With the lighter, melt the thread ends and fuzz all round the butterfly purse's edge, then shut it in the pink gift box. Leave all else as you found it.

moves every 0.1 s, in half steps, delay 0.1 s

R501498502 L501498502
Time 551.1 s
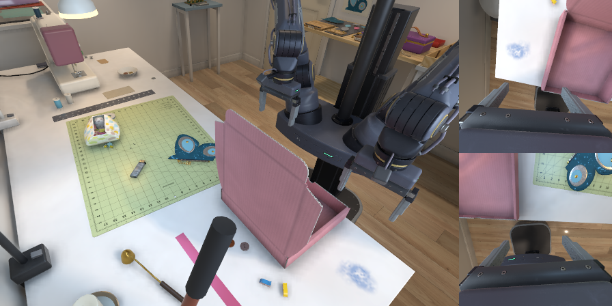C540 R538614430500600500430500572110e545530504 L578617344500600500430500572110e637536392

R501496502 L501496502
R501488502e499488498 L501486502e499488498
R503474501e499474498 L501474502e499474498
R503464501e499464498 L501464502e497464499
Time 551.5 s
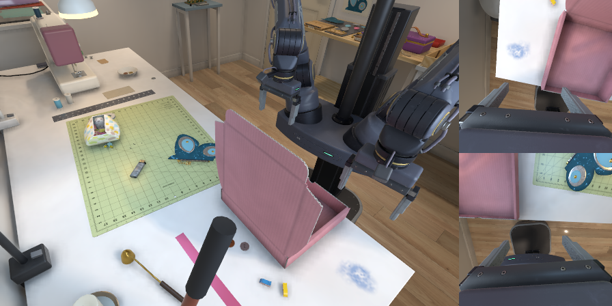C540 R538612430500600500430500572110e545529504 L578615344500600500430500572110e637535392

R501456502e500460500 L501456502e498460501
R501446502e501458502 L501446502e501458502
R501448502e501458502 L503446501e501458502
R501454502e500458500 L501454502e500458500
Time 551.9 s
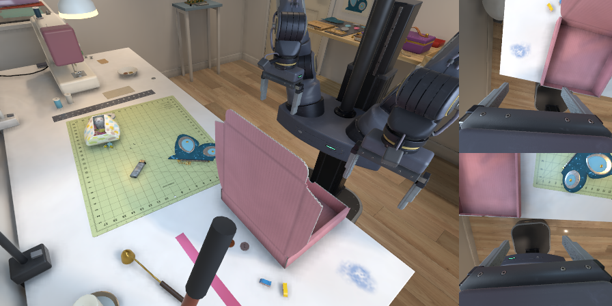C540 R538602430500600500430500572110e545520504 L578604344500600500430500572110e637526392

R501460502e499458498 L501460502e499460498
R501460502e499460498 L501460502e499460498
R501462502e499460498 L501460502e497460499
R501460502e499458498 L501458502e497458499
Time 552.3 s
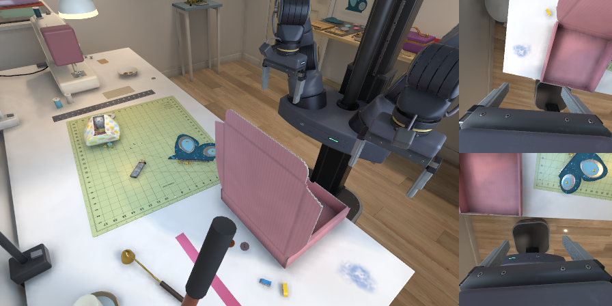C540 R538593430500600500430500572110e545511505 L578595344500600500430500572110e637517392

R503460501e499460498 L501460502e499460498
R501458502e500460500 L501458502e500460500
R501460502e500462500 L503458501e500460500
R501460502e500460500 L501460502e500460500
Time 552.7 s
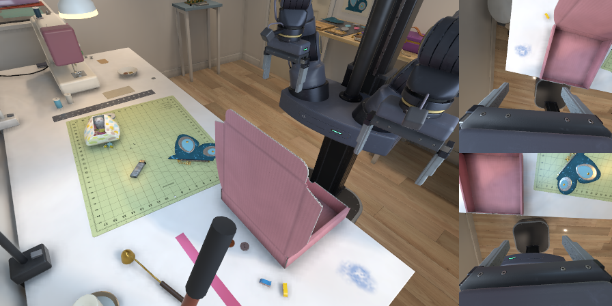C540 R538584430500600500430500572110e545502504 L578586344500600500430500572110e637508392

R501458502e499460498 L501460502e497460499
R501458502e498460501 L501458502e497460499
R501460502e497460499 L501458502e499460498
R501460504e499458498 L501460502e499458498
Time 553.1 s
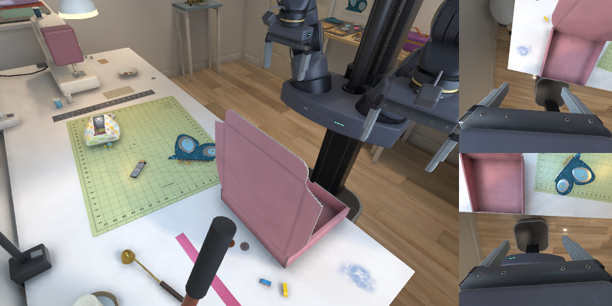C540 R538575430500600500430500572110e545493504 L578577344500600500430500572110e637499392

R503466503e499458496 L503466503e497460499
R503476501e499468496 L501476504e497468497
Re499486496 L501490502e497486499
hold
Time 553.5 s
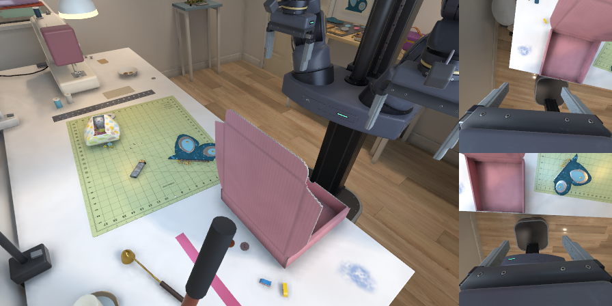C540 R538569430500600500430500572110e545485504 L578571344500600500430500572110e637491392

hold
hold
hold
L496494520
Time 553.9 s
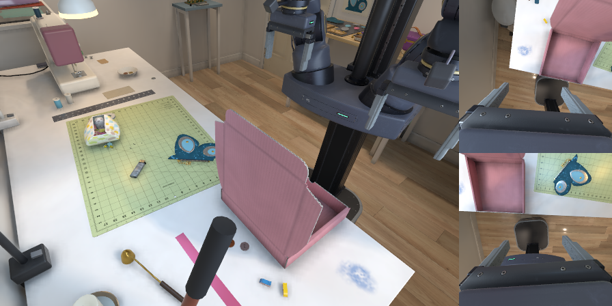C540 R538569430500600500430500572110e545484504 L578572344500600500430500572110e637491392

L490490541500500500496
L481486567
L476482589500500500494
L475480600
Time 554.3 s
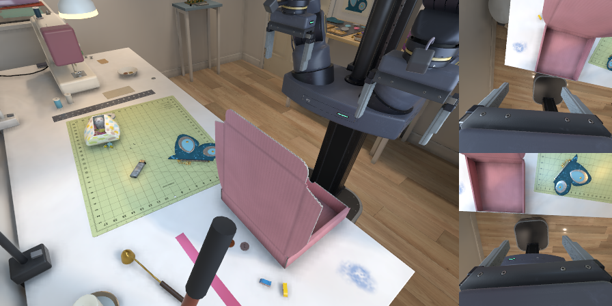C540 R538569430500600500430500572110e545484504 L575570355500600500430500572110e638489395

L474480605
R501498502 L472480603500500500497
L474482596500500500496
L480486576
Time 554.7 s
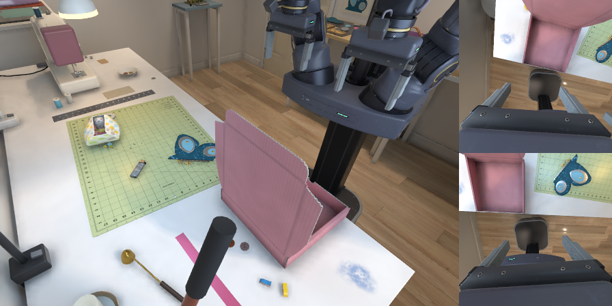C540 R538569430500600500430500572110e545484504 L569565377500600499430500572100e641486401

L488490548
L495494525
hold
hold
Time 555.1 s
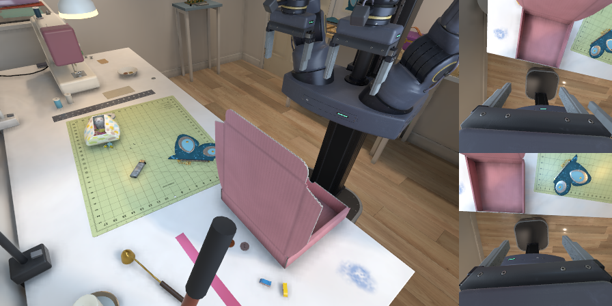C540 R538569430500600500430500572110e545484504 L567564386500600500430500572100e640485403

hold
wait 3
L503496503
hold
hold
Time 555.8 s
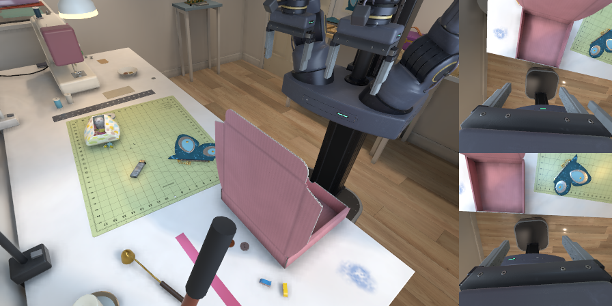C540 R538569430500600500430500572110e545484504 L567564386500600500430500572100e641485403

L501500502
hold
B505495498
B513486494
B521475490
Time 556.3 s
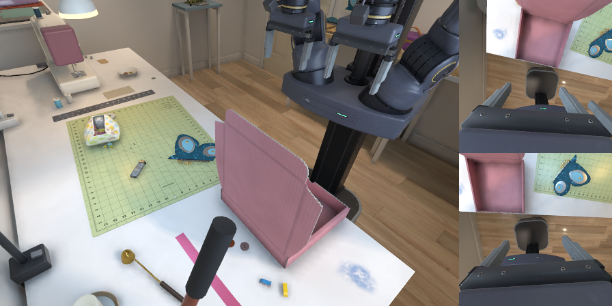C540 R537569431500600500431500572110e544484504 L565564386500600500431500572100e639485403

B528467486
L497498503 B535460483
B538457482
B540454481
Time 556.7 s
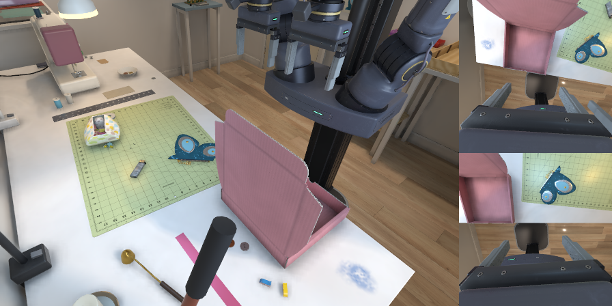C540 R514569437500600500434500575110e527484509 L540564391500600500434500575100e618485404

B540453481
B537457482
B534461484
B528468487
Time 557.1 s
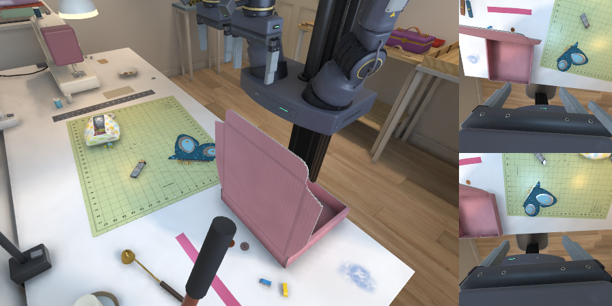C540 R485569445500600500438500579110e502484517 L509564398500600500438500579100e588485407

B521476490
B511487494
hold
hold
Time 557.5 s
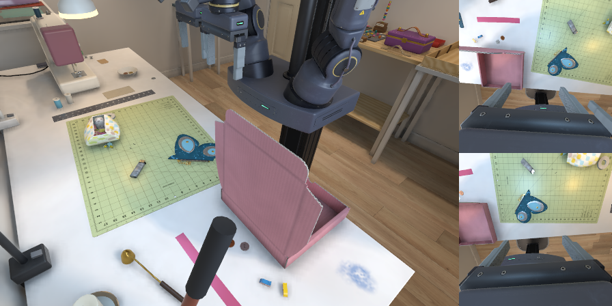C540 R473569450501600500440500580110e489484522 L495564402500600500440500580100e572485409

hold
hold
hold
hold
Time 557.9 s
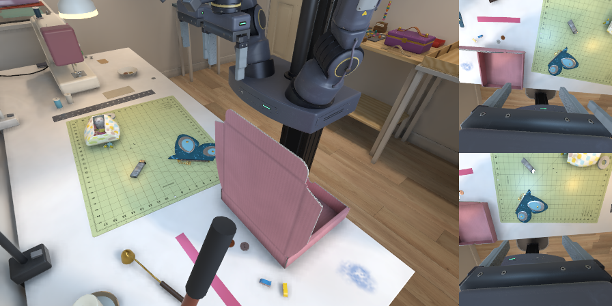C540 R473569449500600500440500580110e489484521 L496564402500600500440500580100e571485409

hold
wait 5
R503498503
hold
hold
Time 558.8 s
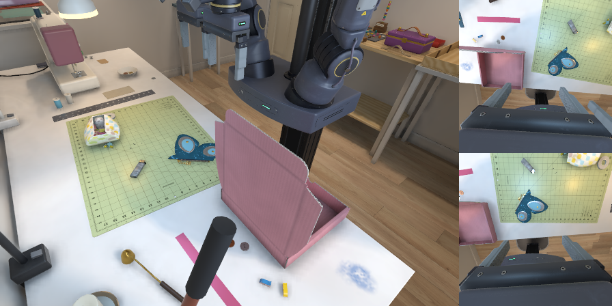C540 R473569450500600500440500580110e489484522 L496564402500600500440500580100e571485409

hold
R494510494500490500500
R485522486500478500497
R474540477500464500500
